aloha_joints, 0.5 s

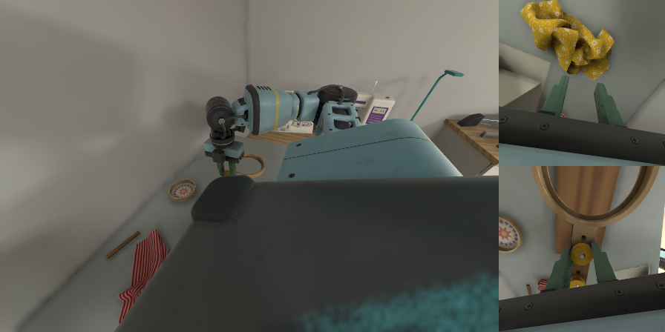R joints 84 95 -62 128 -88 90 125, 323 -445 217, 0 -1 -100, -100 2 0, 29. L joints 137 59 -118 126 97 -78 -17, 391 267 217, 1 0 -100, 99 16 0, 38. Torso joints 454. Base. Head -70 40. Camera 114 -80 598, 26 -72 -65, -94 -34 0
[2.390, 1.030, -2.059, 2.207, 1.701, -1.359, -0.299, 0.35, 1.464, 1.663, -1.079, 2.232, -1.528, 1.572, 2.174, 0.26, 0.454, 0.000, 0.000, 0.000, -1.228, 0.703]

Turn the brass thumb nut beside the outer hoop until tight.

[2.390, 1.030, -2.059, 2.207, 1.701, -1.359, -0.299, 0.35, 1.431, 1.668, -1.049, 2.234, -1.530, 1.561, 1.392, 0.40, 0.454, 0.000, 0.000, 0.000, -1.225, 0.704]
